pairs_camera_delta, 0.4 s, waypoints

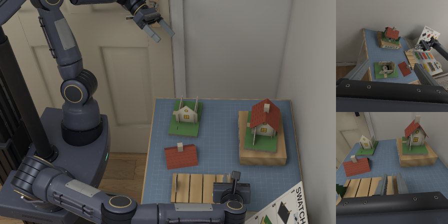R 202 212 1454, 10 -35 93, 100 2 -10, 22. L -14 -284 1678, 68 73 -7, -43 31 -84, 110. Base. Camera 2136, -6 -68 -74

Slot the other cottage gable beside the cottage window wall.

R: position x=+3 y=+5 z=+32 rotation rx=+0.0 ry=-0.1 rz=+0.0 | L: position x=+0 y=+0 z=+0 | base forward=+0 left=+0 turn_left=+0.0
